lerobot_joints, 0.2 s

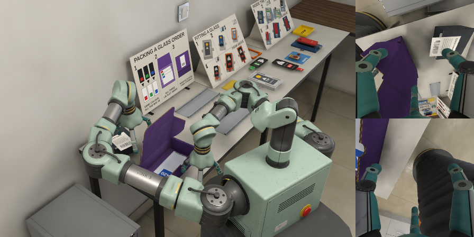R joints 94 5 -92 119 -120 105 62, 325 46 57, 0 0 -100, -94 -33 0, 142, tips 0 -82 146, 71 41 147, -70 41 147. L joints 102 40 -84 89 -117 112 48, 558 199 180, 11 -16 -98, 83 55 0, 124, tips 0 70 146, 61 -35 146, -60 -36 147. Torso joints 257. Base. Camera -509 704 1134, 67 -44 -60, -55 -83 0
{"right_j1.pos": 94.3, "right_j2.pos": 5.3, "right_j3.pos": -91.6, "right_j4.pos": 119.5, "right_j5.pos": -120.2, "right_j6.pos": 105.2, "right_j7.pos": 61.6, "right_grip.pos": 100, "right_thumb_x.pos": 0.0, "right_thumb_y.pos": -82.5, "right_thumb_z.pos": 146.4, "right_index_x.pos": 71.2, "right_index_y.pos": 41.4, "right_index_z.pos": 146.8, "right_middle_x.pos": -70.5, "right_middle_y.pos": 40.7, "right_middle_z.pos": 146.9, "left_j1.pos": 101.9, "left_j2.pos": 39.6, "left_j3.pos": -84.4, "left_j4.pos": 88.9, "left_j5.pos": -116.6, "left_j6.pos": 112.2, "left_j7.pos": 47.8, "left_grip.pos": 87, "left_thumb_x.pos": 0.0, "left_thumb_y.pos": 70.1, "left_thumb_z.pos": 146.4, "left_index_x.pos": 60.9, "left_index_y.pos": -35.2, "left_index_z.pos": 146.4, "left_middle_x.pos": -60.1, "left_middle_y.pos": -35.5, "left_middle_z.pos": 146.9, "t1.pos": 256.8, "forward.pos": 0.0, "left.pos": 0.0, "turn_left.pos": 0.0}

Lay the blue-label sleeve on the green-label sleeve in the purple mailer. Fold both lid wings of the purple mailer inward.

{"right_j1.pos": 96.1, "right_j2.pos": 7.1, "right_j3.pos": -89.4, "right_j4.pos": 120.4, "right_j5.pos": -118.5, "right_j6.pos": 106.6, "right_j7.pos": 62.7, "right_grip.pos": 100, "right_thumb_x.pos": 0.0, "right_thumb_y.pos": -82.2, "right_thumb_z.pos": 146.5, "right_index_x.pos": 70.7, "right_index_y.pos": 41.0, "right_index_z.pos": 146.7, "right_middle_x.pos": -71.1, "right_middle_y.pos": 40.0, "right_middle_z.pos": 147.1, "left_j1.pos": 101.8, "left_j2.pos": 39.8, "left_j3.pos": -84.3, "left_j4.pos": 89.4, "left_j5.pos": -116.6, "left_j6.pos": 112.1, "left_j7.pos": 48.1, "left_grip.pos": 87, "left_thumb_x.pos": 0.0, "left_thumb_y.pos": 70.3, "left_thumb_z.pos": 146.3, "left_index_x.pos": 60.8, "left_index_y.pos": -35.0, "left_index_z.pos": 146.4, "left_middle_x.pos": -60.1, "left_middle_y.pos": -35.7, "left_middle_z.pos": 146.8, "t1.pos": 256.8, "forward.pos": -0.1, "left.pos": 0.2, "turn_left.pos": 0.0}
